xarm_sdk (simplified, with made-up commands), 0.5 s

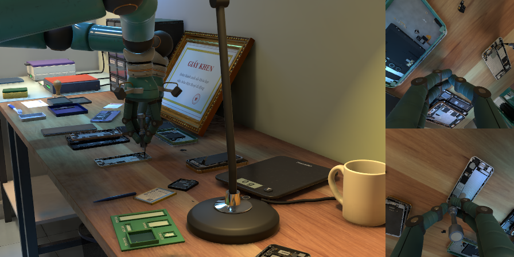R 506 -103 63, 1 0 -100, -50 87 0, 4, tips 0 -10 145, 12 9 146, -12 13 146. L 563 42 38, -28 -12 -95, -70 -65 29, 0, tips 0 6 145, 12 -4 146, -12 -3 146. Base. Camera 71 -1256 391, 43 87 -25, 90 -45 -2
right.set_servo_cartesian([506.0, -102.5, 63.2, -179.8, 0.4, -150.0])
right.set_gripper_position(24)
right.move_thumb(0.0, -9.9, 145.3)
right.move_index(11.5, 9.1, 145.8)
right.move_middle(-11.5, 12.5, 145.5)
left.set_servo_cartesian([563.3, 41.7, 38.1, 163.2, 5.5, -48.7])
left.set_gripper_position(0)
left.move_thumb(0.0, 5.7, 145.1)
left.move_index(11.5, -3.9, 146.2)
left.move_middle(-11.5, -3.2, 146.3)
base.move(0.0, 0.0, 0.0)

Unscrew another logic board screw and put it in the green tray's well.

right.set_servo_cartesian([505.8, -102.8, 61.5, -179.8, 0.3, -150.0])
right.set_gripper_position(0)
right.move_thumb(0.0, 10.7, 134.2)
right.move_index(11.5, -1.4, 141.7)
right.move_middle(-11.5, -8.5, 135.5)
left.set_servo_cartesian([563.4, 41.7, 37.7, 163.2, 5.6, -48.7])
left.move_thumb(0.0, 3.9, 144.4)
left.move_index(11.5, -2.4, 145.4)
left.move_middle(-11.5, -1.6, 145.9)
